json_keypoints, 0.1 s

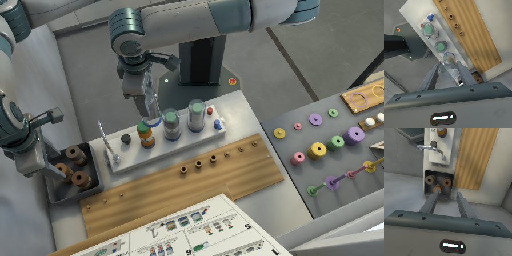R 701 -400 241, 0 1 -100, 92 39 0, 56. L 534 -173 286, -1 1 -100, 100 -9 -1, 58. Base. Camera 933 -56 964, -43 1 -90, -1 100 1
{"right": {"points": [701.1, -401.2, 361.0, 665.8, -414.4, 240.9, 735.7, -385.1, 241.0]}, "left": {"points": [535.5, -173.3, 406.2, 573.0, -176.1, 285.8, 495.8, -169.1, 286.6]}, "base": [0.0, 0.0, 0.000]}

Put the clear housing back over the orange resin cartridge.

{"right": {"points": [704.8, -405.6, 361.2, 670.4, -420.0, 241.0, 740.3, -390.7, 241.4]}, "left": {"points": [546.3, -200.2, 401.5, 578.4, -202.7, 281.4, 513.1, -198.3, 281.7]}, "base": [0.0, 0.1, 0.000]}
